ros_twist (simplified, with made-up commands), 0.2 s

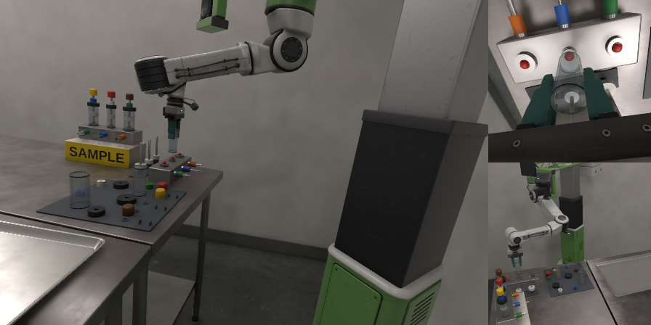R 765 160 173, 0 0 -100, -76 65 0, 35. Base. Camera -314 545 373, 79 -56 -24, -55 -83 12

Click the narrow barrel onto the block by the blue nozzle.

twist: {linear: {x: 0.001, y: -0.001, z: -0.050}, angular: {x: 0.00, y: 0.00, z: 0.00}}
gripper: {position: 0.022}
cmd_vel: {linear: {x: 0.000, y: 0.000}, angular: {z: 0.00}}
